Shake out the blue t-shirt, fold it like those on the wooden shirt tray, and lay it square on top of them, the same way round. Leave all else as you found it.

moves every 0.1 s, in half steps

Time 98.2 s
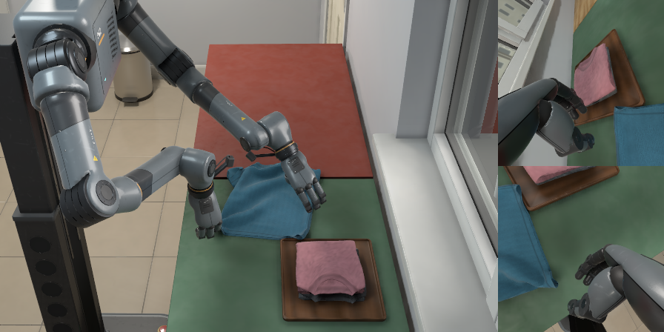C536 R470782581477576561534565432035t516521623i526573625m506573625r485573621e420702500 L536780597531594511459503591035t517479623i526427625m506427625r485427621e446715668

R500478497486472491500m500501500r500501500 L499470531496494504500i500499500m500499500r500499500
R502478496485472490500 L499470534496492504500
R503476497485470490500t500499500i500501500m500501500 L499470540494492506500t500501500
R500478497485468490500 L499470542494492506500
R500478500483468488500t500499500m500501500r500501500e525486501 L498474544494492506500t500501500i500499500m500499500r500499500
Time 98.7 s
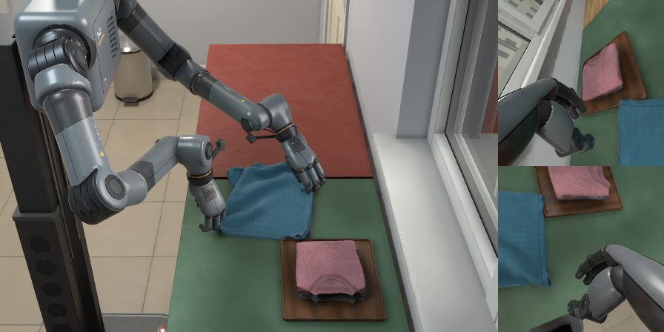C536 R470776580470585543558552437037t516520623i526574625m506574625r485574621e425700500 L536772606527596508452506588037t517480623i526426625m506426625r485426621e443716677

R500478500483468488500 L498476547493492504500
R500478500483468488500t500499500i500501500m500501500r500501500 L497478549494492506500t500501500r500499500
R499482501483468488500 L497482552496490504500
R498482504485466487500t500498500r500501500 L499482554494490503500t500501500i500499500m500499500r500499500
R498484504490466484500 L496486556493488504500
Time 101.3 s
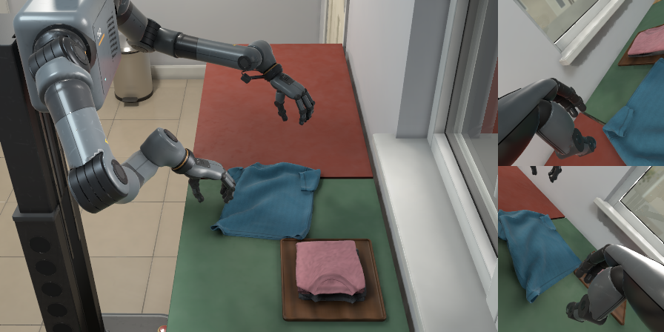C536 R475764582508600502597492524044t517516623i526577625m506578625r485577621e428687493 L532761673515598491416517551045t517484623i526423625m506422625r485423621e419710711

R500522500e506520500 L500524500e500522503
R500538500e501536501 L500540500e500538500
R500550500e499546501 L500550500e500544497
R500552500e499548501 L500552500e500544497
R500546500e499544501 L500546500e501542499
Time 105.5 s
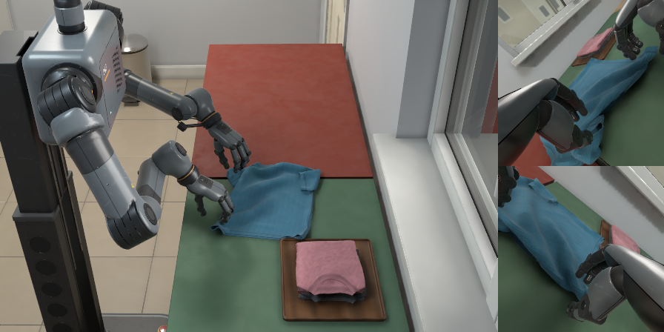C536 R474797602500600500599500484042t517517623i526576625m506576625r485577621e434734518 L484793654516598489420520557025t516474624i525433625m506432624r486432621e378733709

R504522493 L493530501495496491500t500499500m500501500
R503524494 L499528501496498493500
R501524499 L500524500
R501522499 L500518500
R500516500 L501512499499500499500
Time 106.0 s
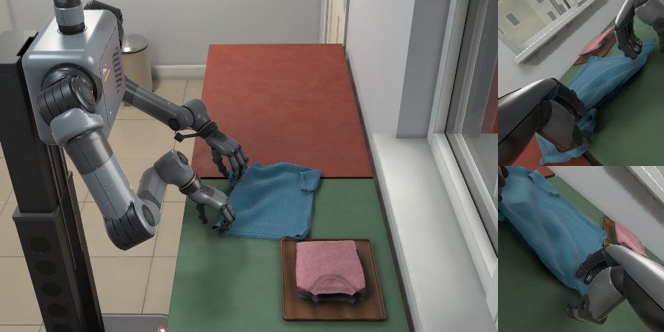C536 R474803601500600500599500484042t517517623i526576625m506576625r485577621e433735519 L483800654521597486420525555023t516473624i525433624m506433624r486433621e376734706

R499510499 L501508499
L501502499
hold
hold
hold
R501502499t500502500i500497500m500497500r500497500e507494502 Lt500498500i500502500m500502500r500502500
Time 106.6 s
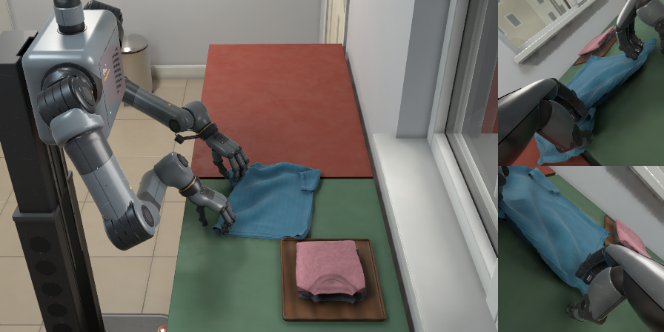C536 R474804601500600500599500484042t517517623i526576625m506576625r485576621e433735519 L484801654521597485421526555023t516473624i525433624m506433624r486433621e376734706

R503504500t500503500m500499500r501493500 L501500499t501495499m500501500r500505500
R503504500t500512499i499493499m500497499 Lt501488497i500506499m500502499
Rt500503500i500496500m500496500r500497500 Lt502482494i499509497m500504498r500504500
Ri500499500m500499500r500499500 Lt501486496m500504499
Rt500506499i500494499m500497500r500496500 L501500501t501493498i500504499r500502500
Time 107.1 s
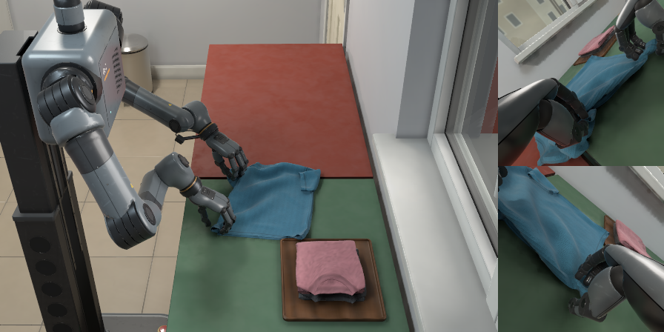C536 R475805601501600500599499484033t517523623i526572625m506572624r485570621e434734519 L484801654521597485421526555001t518457619i525441622m506438623r486439621e377734706

Rt500500501i500498500m500498500r500500499 Lt500499500
Rt500504500i500496500r500497500 L500500500t500501501i500501501r500502500
Rt501509498i499493499m500496499r500497500 Lt500503501i500500501r500502500
Rt500501500i500498500m500498500r500499500 Lm500500501r500502500
R499502499t500499500m500499500r500497500 L500500500t500502501m500501501r500502500
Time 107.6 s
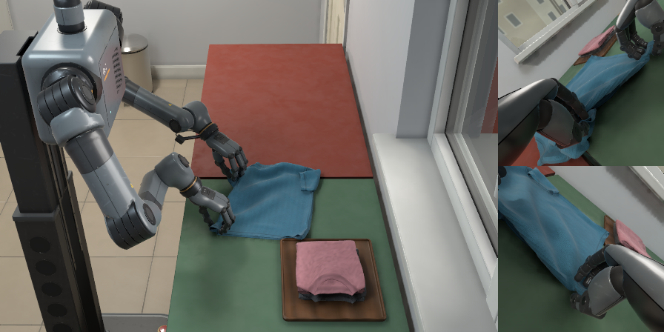C536 R475805601501600500599499484022t517530623i525568624m506569624r486566621e434734519 L484801654521597485421526555003t518460621i525441624m506439624r486442621e377734706

R500502500t500501500i500498499m500499500 Lt500502501
Rt500498500i500499500m500501500r500499500 L501500499t500502501i500499500
Rt500503500i500498500m500499500r500498500 Lt500502501r500501500
Rt500505499i500496500m500498500 Lt499503501
Rt499499501i500499501m500499501r500499500 Lt500501501
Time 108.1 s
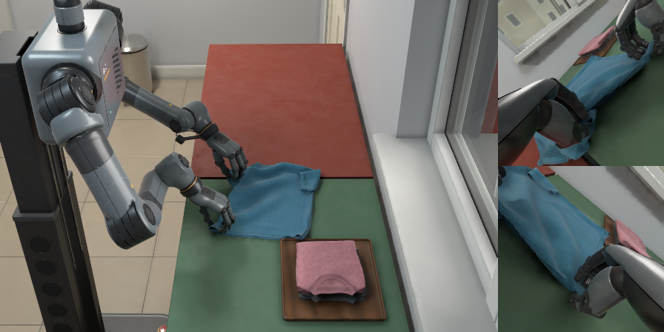C536 R475805601501600500599499484019t517532622i525567625m506568624r486564621e434734519 L484801654521597485421526555006t517463622i525440624m506440624r487443621e377734706

Rt499499501i500497500m500496500 Lt500497500i500502500m500501500
R499502499t500502500i500496499m500499500r500498500 L500502500t500496499
Rt501513497i499492498m500496499r500497500 Lr500501500
R500504500t502515496i499490498m500496499 Lt500499500i500501500m500501500r500502500
Rt501513496i499491498r500498500 Li500501500
R500502500t501511496i499491498m500495499r500498500 Lt500497499i500502499m500502499
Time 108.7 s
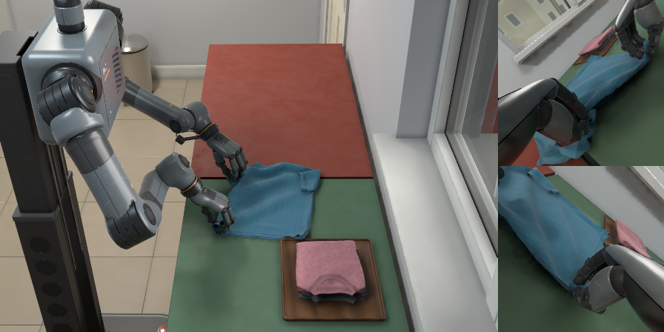C536 R476805601501600500599500484002t518543620i525559624m506563624r486561621e434734519 L484801654521597485420526555001t517460622i524442624m506441624r487445621e377734706

Rt501511496i499491497m500495499r500497500 L501500499t501494498i500504499m500502499r500501500
R501502499t502513494i499489496m500494498 Lt501491497i500505498m500503499
Rt502513494r500497500 Lt501491497i500506499
Rt502512495 Li500506498
Rt502513495i499489496 Lt502489495i499508497m500503499r500501500
R501502499t502514494i499488496m500494498 Lt503481491i499512495m500505498
Rt502515493i499487495r500499500 L503500500t503480491i499513495m500506498
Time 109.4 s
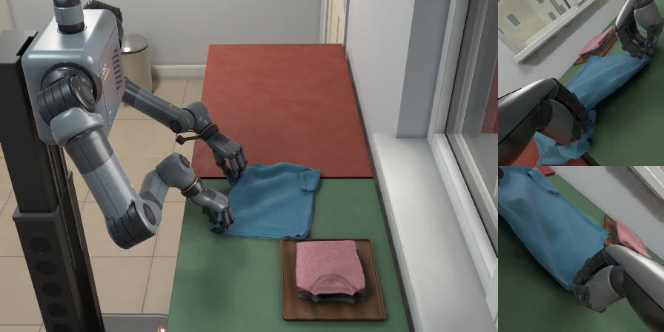C536 R476805601500600500599500484000t517545620i525559624m506561623r487557621e434734519 L484801653521597485421526555000t517457621i524443624m506444623r487446621e377734705

Lm500505498
hold
Ri499487495 Lm500506498r500501500
R501502499 Li499514495
hold
Rm500493498 Lt504480491
Li499514494r500501500
Rt503516493r500499500 Lt504479490
Ri499486495 Lm500506497
hold
L499498499501498501500
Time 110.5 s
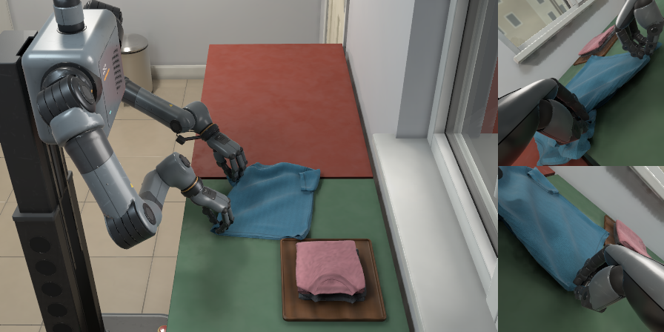C536 R476805601500600500599500484000t517544620i525558624m506560624r487555621e434734519 L485801654521597485421526555000t516457622i524444624m506445624r487448621e378734705

R499498499m500493497r500499500 L496490501504496504500
R499492499 L490482507505496509500
R497488500 L484476510507494513500
R496486501t503517492 L477476511508492514500
R494486500 L471480513510490516500e476502481
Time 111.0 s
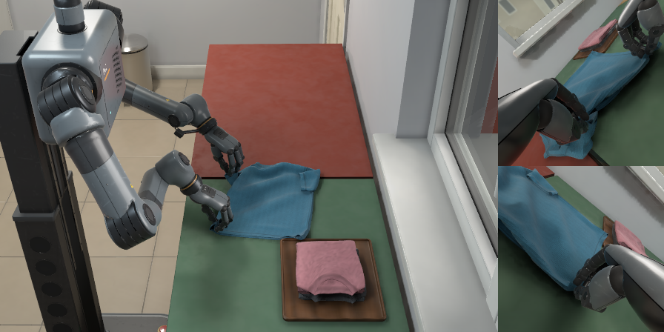C536 R475802601500600500599500484000t517544620i525558624m506560624r487554621e434734518 L481796656513599491416516552000t516457622i524444624m506445623r487448621e374734704

R494490500 L467486515511488517500
R494494500 L461494515509486519500
R494496500 L460500516508486517500
R494498500 L457504516507488516500
R496498501i499485494 L459506515508488514500
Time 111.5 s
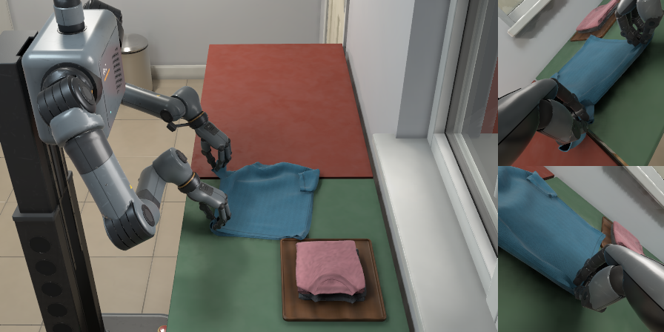C536 R474801600500600500599500484000t517545620i525558624m506560624r487554621e433734518 L470795660498600500409499542000t516457622i524444624m506445623r487448621e366733699

L464506512505490511500
R497500500 L473504509504494507500
L486502505503496506500
hold
hold
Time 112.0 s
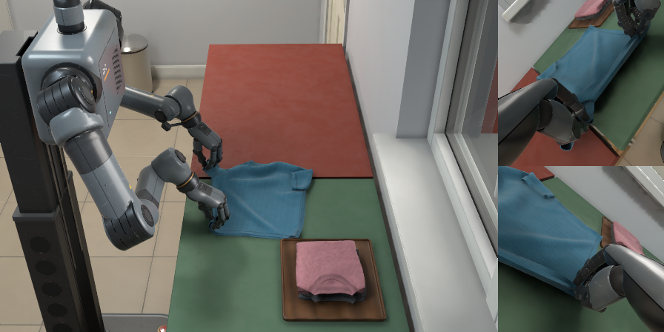C536 R473801601500600500599500484000t517545620i525558624m506560624r487554621e433734518 L464796662492600503407491536000t516457622i524444624m506445623r487448621e363732697

hold
hold
hold
R501496499500498503500 L504494496
R504494499 L512486492500498500500
R507494499500500503500 L516480488500494500500
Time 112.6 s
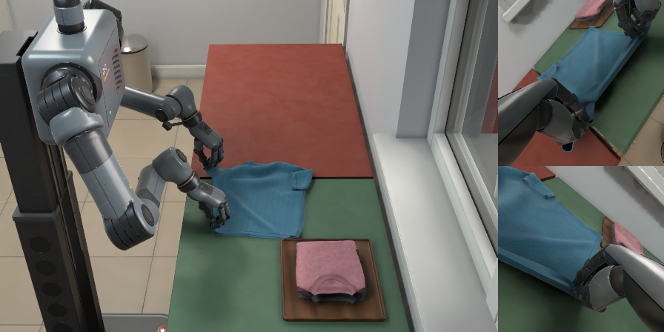C536 R473800600499600500599501484000t517545620i525558624m506560624r487554621e433733517 L465795661492600503407491536000t516457622i524444624m506445623r487448621e364733697

R507494499500500506500 L519478485500494500500
R509492497501498507500 L523476484500494500500
R509490497501498507500 L529476484500492500500
R511492497501498507500 L533478482501492501500
R513492499501498507500 L539482482503492503500
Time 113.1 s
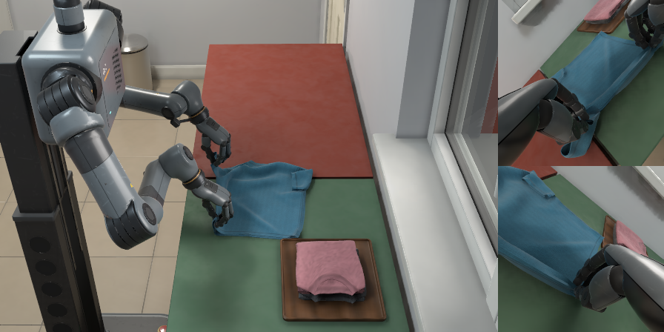C536 R476798600493600501599507486000t517545620i525558624m506560624r487554621e435732516 L472789657491600503405491529000t516457622i524444624m506445623r487448621e370739693

R516494499500498508500 L546484484501492504500
R518494499501498510500e517488498 L550486486501492507500
R518494499501498510500e517486498 L553488486503492509500
R518496499501498510500 L555492489503492509500
R520498498501500510500m500493497 L555498489503492509500
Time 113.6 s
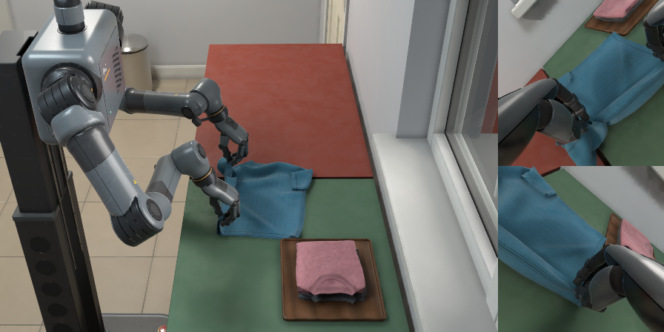C536 R480797600484599502598516488000t517545620i525558624m506560624r487554621e438729516 L485785653484599504404484521000t516457622i524444624m506445623r487448621e387746688

R518500496501500510500 L554504490501494510500
R517504498501500510500 L553512491501496510500
R520504498501500510500 L550520494503496509500
R516504499501500510500 L545526495503496509500
R516506499501500510500 L543526495503498509500
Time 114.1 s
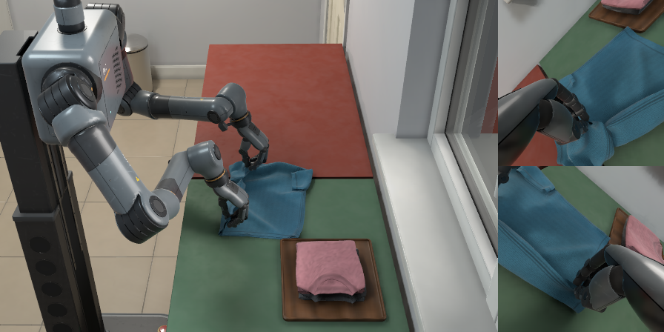C536 R484797599475597503596525488000t517545620i524558624m506560624r487554621e441728517 L499789651475597504405474516000t516457622i524444624m506445623r487448621e405749684

R513508499501500510500 L537526495501500507500
R510508499501500507500 L531526495501500507500
R510508499501500507500 L526528498501500507500
R510510499501500507500 L523526498500500506500
R507510499 L517522498500500503500
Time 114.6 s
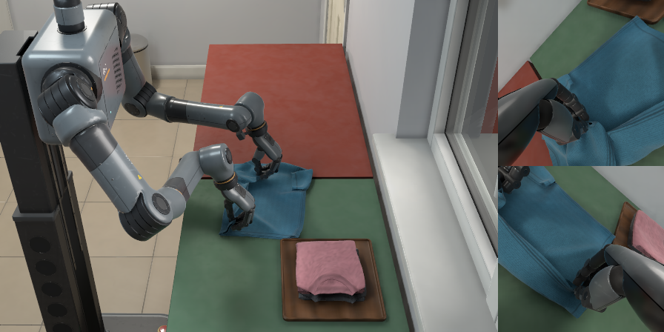C536 R487800599467594504594533488000t516545620i524558624m506560624r487554621e443727518 L507797650467594505407467516000t516457622i524444624m506445623r487448621e416748681

R504508499500500503500 L513518499500500503500
L506510500
L503502500
hold
hold
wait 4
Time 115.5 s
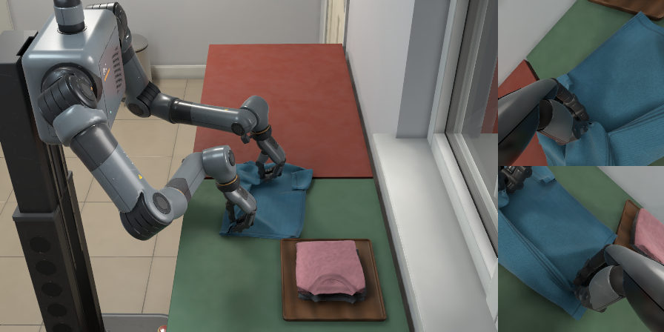C536 R488801599466594504593534488000t516545620i524557624m506560624r487554621e443727519 L509799650466594505407466516000t516457622i524444624m506445623r487448621e418748681

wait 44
R503498500 L507496507
R508498500 L514492514
R511498500 L519492520500498500500
R511498500 L519496523500496500500
R511500500 L518498522500490500500
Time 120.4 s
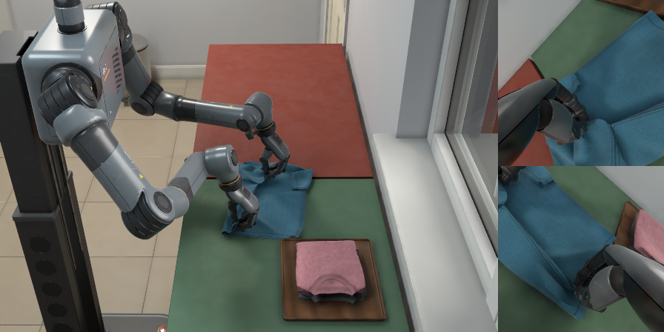C536 R490800599466594504593534488000t516545620i524557624m506560624r487554621e444727519 L512798654466594505407466515000t516457622i524444624m506445623r487448621e421747681

R510502499 L514500517500488500500
R507504499 L510500513501488499500
R506502497 L507502507501490499500
L504502504
R501500499 L501500501500498500500
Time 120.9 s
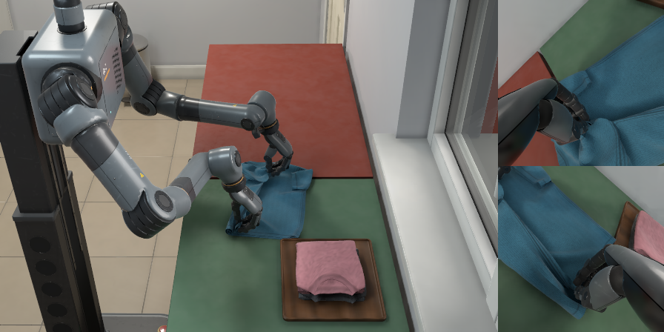C536 R492801598466594504593534488000t516545620i524557624m506560624r487554621e444727520 L515798657466594502406466506000t516457622i524444624m506445623r487448621e422747681

hold
hold
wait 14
L499498499
R497498500 L492490497500502497500
R496494501499500496500e503496494 L485480493500502494500
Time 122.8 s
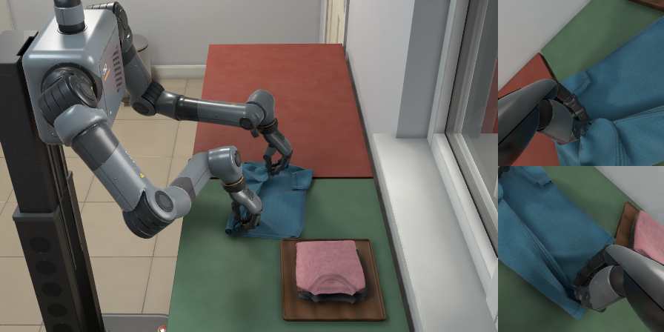C536 R492801598467594504593534488000t516545620i524557624m506560624r487554621e444727520 L514797656468595502406468507000t516457622i524444624m506445623r487448621e421747681

R493490501499500493500 L476472490500502492500
R490488501500500492500 L471466489499504490500
R487488501499500490500 L463464488497506489500
R484490501499500490500 L458466488499506487500
R484492501499500490500 L451468492499506487500
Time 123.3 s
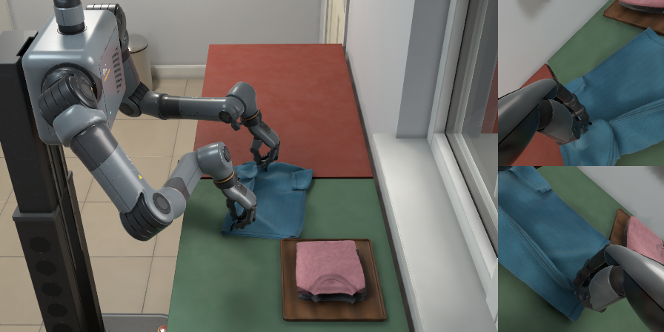C536 R489798599475597503596525488000t516545620i524557624m506560624r487554621e443727518 L505788653478598502403478511000t516457622i524444624m506445623r487448621e410749683

R482492501499500490500 L444472493499508487500
R479492504497500489500 L436474494499508487500
R477494502497500489500 L431476494497508489500
R476496504500500489500 L429484496497510489500
R474500502500500489500 L431494497497510489500
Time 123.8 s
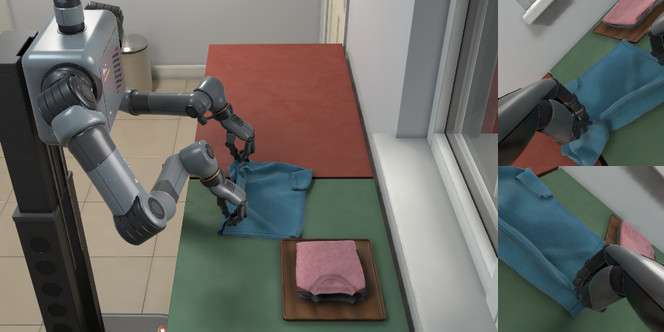C536 R483796599485599502598515487000t516545620i524557624m506560624r487554621e440729516 L488782652491600502402491519000t516457622i524444624m506445623r487448621e389747687

R476502501497500489500 L432510498497508489500
R479504501497500489500 L434526500497508491500
R479506504499500490500 L439538503497508491500
R479506504499500490500 L445542503497506491500
R480508502500500492500e494502500 L452542502499506496500
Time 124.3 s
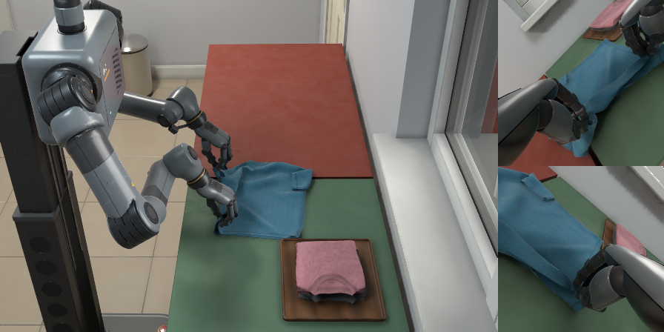C536 R478798600495600500599505487000t516545620i524557624m506560624r487554621e436731516 L471790652499600500403499526000t516457622i524444624m506445623r487448621e367739690

R483508502500500494500 L459540500499504499500
R486512500499500496500 L469540499499504499500
R486514500499500496500 L476540501500504500500
R490512501 L482534501
R491508503500500497500 L484526501500502500500
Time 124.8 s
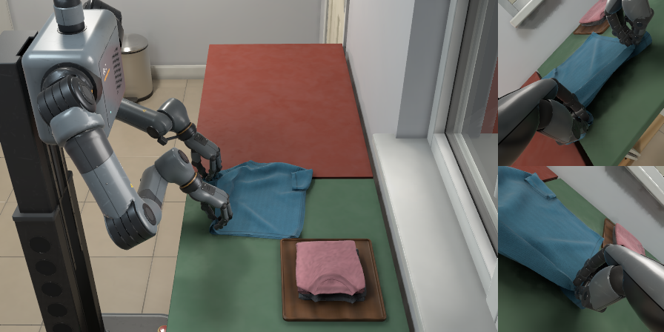C536 R475801600499600500599501487000t516545620i524557624m506560624r487554621e434732517 L464800652500600500404500529000t516457622i524444624m506445623r487448621e360734690

R494504500 L492514500
hold
R500502500
hold
R500500500
L500500500
hold
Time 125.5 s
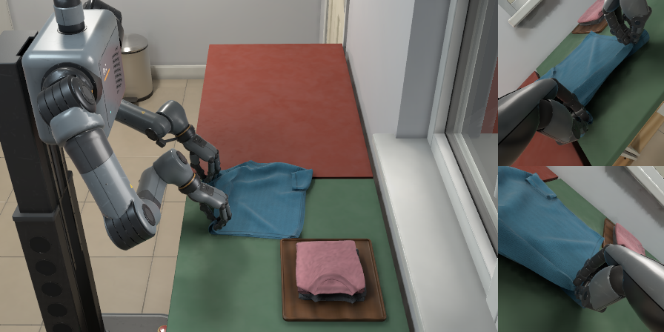C536 R474801600500600500599500487000t516545620i524557624m506560624r487554621e434733517 L463801652500600500405500530000t516457622i524444624m506445623r487448621e359734689

R500500497
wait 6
Lt504480491
Lt503487495i499509497m500503499r500498500
Lt501500500i500502499m500499500r499494500
Lt501508502i500497500m500496501r499493500
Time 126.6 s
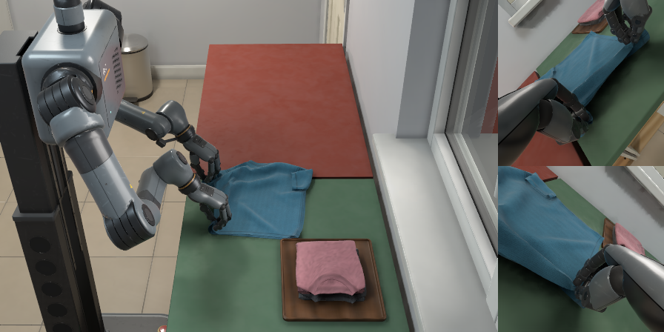C536 R474801600500600500599500487000t516545620i524557624m506560624r487554621e434733517 L463801652500600500405500530000t516457622i524444624m506444624r487446621e359734689

Lt501510502r499494500
Lt501510502i500497501m500497501
Li500497501m500497501r500497500
L497500500t500505500i500495500m500495500r500495500
L496500501t500502500i500498500m500498500r500497500
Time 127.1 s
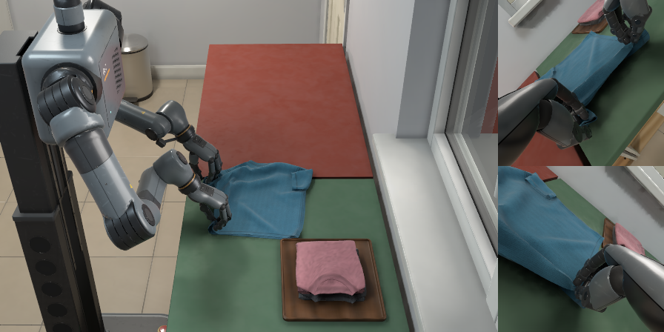C536 R474801600500600500599500487000t516545620i524557624m506560624r487554621e434733517 L463801652500600500405500530013t517468624i525439625m506439625r486439621e359734689

L496500501t500506500i501493500m500494500r499493500
L496498501t500502500i500498500m500498500r500498500
L491490503t500506500i501494500m500494500r499494500
L489482505t500501500i500499500m500499500r500499500
L488472508t500505500i500495500m500495500r500495500
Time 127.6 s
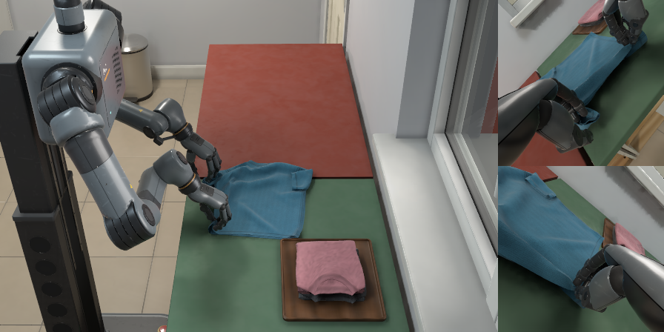C536 R474801600500600500599500487000t516545620i524557624m506560624r487554621e434733517 L461799653500600500405500530025t517474624i525433625m506433625r486432621e357732690

L490466512500502500500t500502500i500498500m500498500r500499500
L490462524500510500500t500505500i501495500m500495500r500495500
L489460535500518500500t500502500i500499500m500499500r500499500
L489456546499520501500t500505500i500495500m500495500r500495500
L492456549500518500500
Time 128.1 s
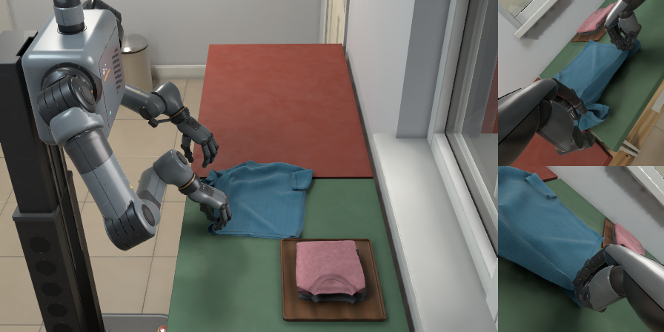C536 R474801600500600500599500487000t516545620i524557624m506560624r487554621e434733517 L458788661500600500408500540033t517478624i526428625m506428625r485428621e356722704

L495472530500512500500
L498490510
hold
hold
hold
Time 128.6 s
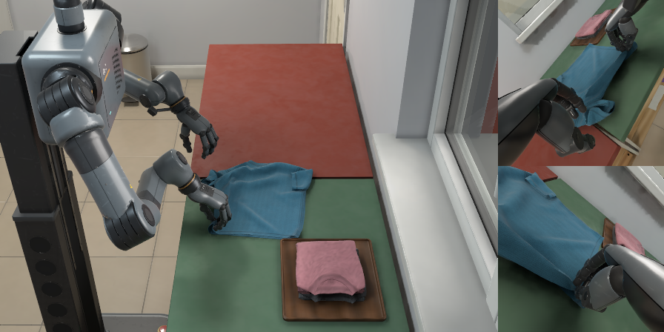C536 R474801600500600500599500487000t516545620i524557624m506560624r487554621e434733517 L458785664500600500411500545039t517481624i526425625m506425625r485425621e357716710

hold
hold
hold
hold
hold
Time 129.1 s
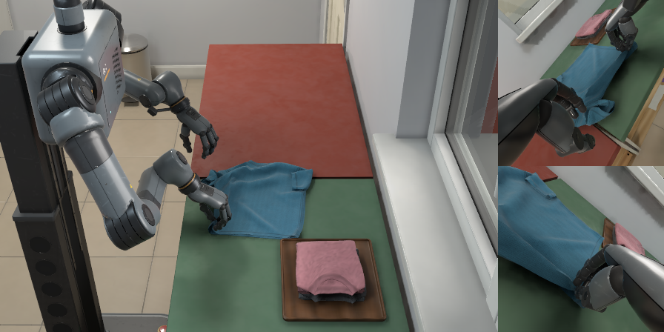C536 R474801600500600500599500487000t516545620i524557624m506560624r487554621e434733517 L458785665500600500411500545039t517481624i526425625m506425625r485425621e357717710

hold
hold
hold
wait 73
L507506496i500501500
L514512492t500499500i500502500m500502500r500501500
